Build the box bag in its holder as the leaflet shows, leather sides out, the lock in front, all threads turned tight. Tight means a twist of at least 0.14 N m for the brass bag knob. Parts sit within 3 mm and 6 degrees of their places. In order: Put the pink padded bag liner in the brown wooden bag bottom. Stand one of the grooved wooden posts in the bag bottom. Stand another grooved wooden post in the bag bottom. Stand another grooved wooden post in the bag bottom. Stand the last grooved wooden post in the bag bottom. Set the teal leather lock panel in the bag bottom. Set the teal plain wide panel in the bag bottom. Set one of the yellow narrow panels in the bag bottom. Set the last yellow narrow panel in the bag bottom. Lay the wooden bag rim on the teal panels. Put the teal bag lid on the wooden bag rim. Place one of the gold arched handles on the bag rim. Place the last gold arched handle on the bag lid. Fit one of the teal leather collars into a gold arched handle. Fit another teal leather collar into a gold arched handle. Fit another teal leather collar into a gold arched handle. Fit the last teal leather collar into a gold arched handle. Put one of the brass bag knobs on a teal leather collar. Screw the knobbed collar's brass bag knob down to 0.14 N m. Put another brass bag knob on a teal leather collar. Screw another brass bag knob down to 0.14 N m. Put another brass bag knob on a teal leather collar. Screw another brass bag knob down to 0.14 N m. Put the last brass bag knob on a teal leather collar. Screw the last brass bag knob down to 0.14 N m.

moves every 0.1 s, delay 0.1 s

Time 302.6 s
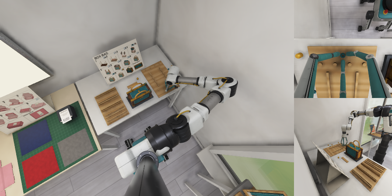C569 R554778381500600500400500500023t500482699i516509699m484509700e616663327

hold
R499499499
R499500498
R499502498
R500504498
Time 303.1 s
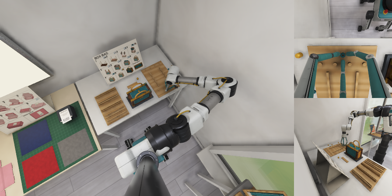C569 R554778381500600500400500500023t500482699i516509699m484509700e616663327

R500505499
R500505499
hold
R500498498
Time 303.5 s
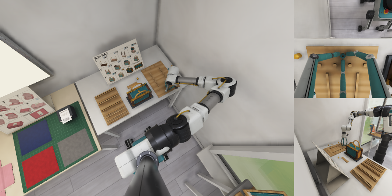C569 R554780381500600500400500500023t500482699i516509699m485509699e615664328

hold
hold
hold
R499499499
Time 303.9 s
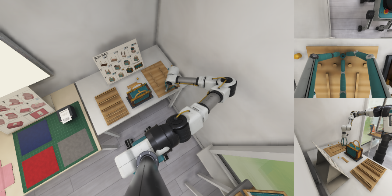C569 R554780381500600500400500500023t500482699i516509699m484509700e615664328

hold
Rt500503500i497498500m503498500
Rt500505500i496497500m505498500
Ri496497500m505498500
Rt500505500i496498500m505497500
Rt500505500i495498500m505497500
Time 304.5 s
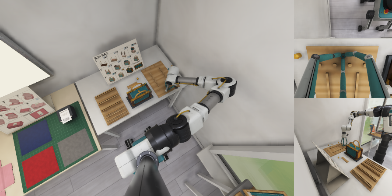C569 R554780381500600500400500500015t500486699i512507700m488507700e615664328

Rt500502499i496498498m504498498
Rt500505497i492495496m508495496
Rm508495496
Rt500506498i491495497m509495497
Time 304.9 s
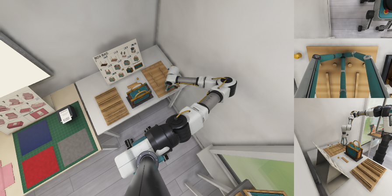C569 R554780381500600500400500500007t500490698i509505698m492505698e615664328

Rt500503500
Rm507497498
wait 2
R500491498
R499481498
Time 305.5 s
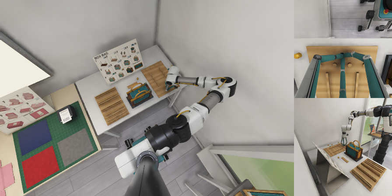C569 R554780381500600500400500500001t500494697i508503698m493503698e615664328

R492465496t500503499i494497498m506497498
R484455492i494497498m506497498
R479458489t500500502i499500502m501500502
R483473491
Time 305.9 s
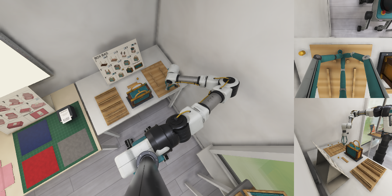C569 R552771380500600500400500500000t500494697i505502698m495503698e617661326

Rt500502501i497499501m503499501
Rt500501500i498500499m502499499
Rt500505498i493497497m507496497
Ri493496497
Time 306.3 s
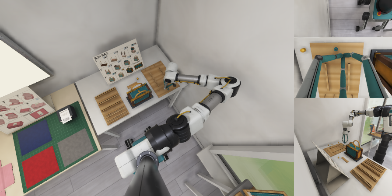C569 R548765378500600500400500500000t500494700i506503700m495503700e617660326

R506504501t500502499i496498498m505497498
R515512504t500495500i503502499m497501499
R522518506t500489501i509505500m491505500
R523519506t500489500i509506500m490506500
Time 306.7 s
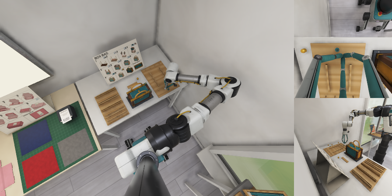C569 R551767379500600500400500500003t500491699i507504699m494503699e617660326

R517513504
Rt500498500
R503502500
hold
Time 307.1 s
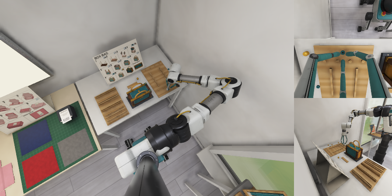C569 R556771381500600500400500500023t500482699i515509699m485509700e618660325

hold
hold
R499506498
R499514498
R499518498
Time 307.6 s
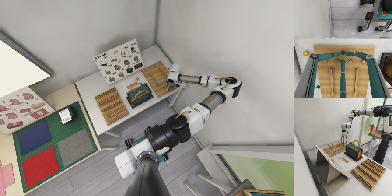C569 R556772381500600500400500500023t500482700i515509699m485509700e618660325

R499516498
R499510498
hold
R500500499
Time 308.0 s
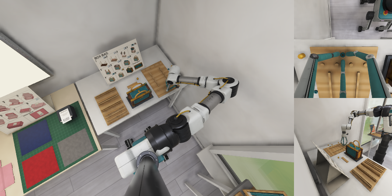C569 R556778381500600500400500500023t500482700i515509699m485509700e616662326

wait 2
R500499499
R499502499
R499504499
R499506498
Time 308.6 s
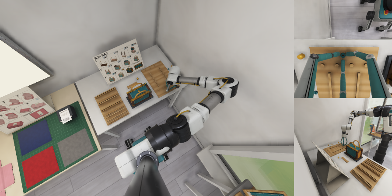C569 R556779381500600500400500500023t500482700i515509699m485509700e616662326

R500505499
hold
R500498498
hold
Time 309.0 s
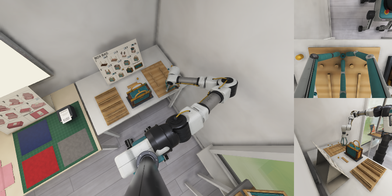C569 R556780381500600500400500500022t500482699i515509699m485509699e616663327

hold
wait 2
R499499499
Rt500504500i498499500m503498500
Rt500505500i497498500m504498500
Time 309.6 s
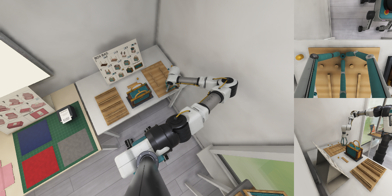C569 R556780381500600500400500500023t500482700i515509699m485509699e616663327

Rt500505500m504498500
Rt500505500i497498500m504498500
Rt500505500i497498500m504497500
Rt500501500i500499500m501499500
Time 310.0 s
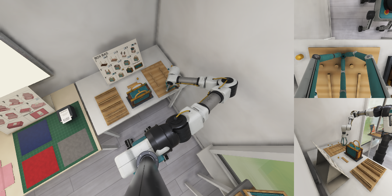C569 R556780381500600500400500500014t500488700i512507699m488507700e616663327

Rt500505498i495497498m506496497
Rt500507497i492496497m509494496
hold
Rt500505498i492496497m508496497
